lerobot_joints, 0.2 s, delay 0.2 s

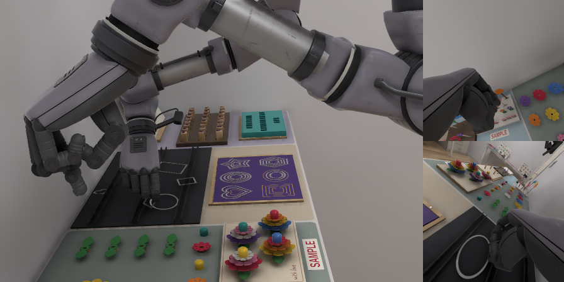R joints -3 18 78 56 -79 -99, 328 -298 18, 0 0 -100, 6 100 0, 0, tips 15 40 108, 21 50 108, 5 44 69, -11 40 61, -27 38 55. L joints -10 4 132 3 -85 3, 394 281 283, 0 0 -100, -100 0 0, 0, tips 21 -44 80, 20 -47 125, 5 -44 74, -11 -40 66, -27 -37 59. Torso joints 742. Base. Camera 315 870 500, -9 -95 -30, -99 12 -7
{"right_j1.pos": -2.6, "right_j2.pos": 17.6, "right_j3.pos": 78.3, "right_j4.pos": 56.0, "right_j5.pos": -78.9, "right_j6.pos": -98.6, "right_grip.pos": 0, "right_thumb_x.pos": 15.0, "right_thumb_y.pos": 39.5, "right_thumb_z.pos": 107.5, "right_index_x.pos": 21.1, "right_index_y.pos": 49.8, "right_index_z.pos": 108.4, "right_middle_x.pos": 5.0, "right_middle_y.pos": 43.8, "right_middle_z.pos": 69.4, "right_ring_x.pos": -11.4, "right_ring_y.pos": 40.2, "right_ring_z.pos": 61.3, "right_little_x.pos": -27.2, "right_little_y.pos": 38.0, "right_little_z.pos": 55.4, "left_j1.pos": -10.1, "left_j2.pos": 4.0, "left_j3.pos": 132.3, "left_j4.pos": 2.7, "left_j5.pos": -85.2, "left_j6.pos": 2.8, "left_grip.pos": 0, "left_thumb_x.pos": 20.6, "left_thumb_y.pos": -44.0, "left_thumb_z.pos": 80.2, "left_index_x.pos": 20.4, "left_index_y.pos": -47.0, "left_index_z.pos": 124.5, "left_middle_x.pos": 5.0, "left_middle_y.pos": -43.8, "left_middle_z.pos": 74.3, "left_ring_x.pos": -11.3, "left_ring_y.pos": -39.9, "left_ring_z.pos": 66.4, "left_little_x.pos": -27.0, "left_little_y.pos": -37.4, "left_little_z.pos": 59.2, "t1.pos": 742.4, "forward.pos": 0.0, "left.pos": 0.0, "turn_left.pos": 0.0}

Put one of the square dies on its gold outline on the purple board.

{"right_j1.pos": -5.6, "right_j2.pos": 18.6, "right_j3.pos": 80.9, "right_j4.pos": 57.5, "right_j5.pos": -70.6, "right_j6.pos": -88.3, "right_grip.pos": 0, "right_thumb_x.pos": 15.9, "right_thumb_y.pos": 42.6, "right_thumb_z.pos": 105.8, "right_index_x.pos": 20.7, "right_index_y.pos": 46.7, "right_index_z.pos": 106.3, "right_middle_x.pos": 5.0, "right_middle_y.pos": 43.8, "right_middle_z.pos": 65.1, "right_ring_x.pos": -11.4, "right_ring_y.pos": 40.7, "right_ring_z.pos": 58.0, "right_little_x.pos": -27.2, "right_little_y.pos": 38.5, "right_little_z.pos": 53.1, "left_j1.pos": -10.1, "left_j2.pos": 3.9, "left_j3.pos": 132.3, "left_j4.pos": 2.7, "left_j5.pos": -85.2, "left_j6.pos": 2.7, "left_grip.pos": 0, "left_thumb_x.pos": 20.5, "left_thumb_y.pos": -44.1, "left_thumb_z.pos": 80.3, "left_index_x.pos": 20.3, "left_index_y.pos": -47.5, "left_index_z.pos": 124.3, "left_middle_x.pos": 5.0, "left_middle_y.pos": -43.8, "left_middle_z.pos": 74.2, "left_ring_x.pos": -11.2, "left_ring_y.pos": -39.9, "left_ring_z.pos": 66.3, "left_little_x.pos": -26.9, "left_little_y.pos": -37.4, "left_little_z.pos": 59.1, "t1.pos": 742.4, "forward.pos": -0.1, "left.pos": 0.0, "turn_left.pos": 0.0}
